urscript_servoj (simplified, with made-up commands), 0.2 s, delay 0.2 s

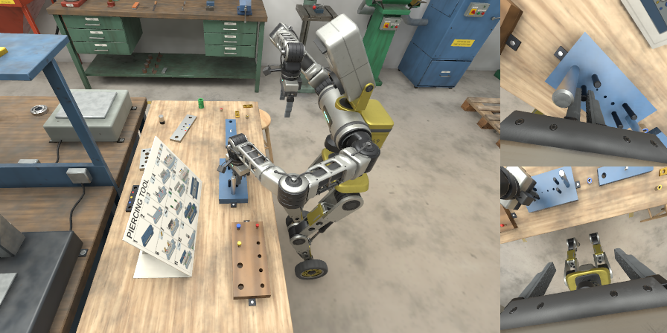R joints 128 25 -82 110 131 -98 91, 276 -45 333, 0 0 -100, 0 -100 0, 110. L joints 89 31 -96 94 89 -84 92, 464 114 70, 0 0 -100, 50 -87 0, 11. Torso joints 419. Base. Camera 507 833 921, -9 -68 -73, -100 7 5
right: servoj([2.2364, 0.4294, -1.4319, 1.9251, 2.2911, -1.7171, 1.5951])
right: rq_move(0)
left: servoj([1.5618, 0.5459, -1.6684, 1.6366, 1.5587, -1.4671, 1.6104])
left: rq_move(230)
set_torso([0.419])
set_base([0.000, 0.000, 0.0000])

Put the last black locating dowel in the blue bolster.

right: servoj([2.2357, 0.4293, -1.4324, 1.9241, 2.2905, -1.7174, 1.5941])
left: servoj([1.5515, 0.5442, -1.6727, 1.6332, 1.5493, -1.4583, 1.6096])
left: rq_move(255)
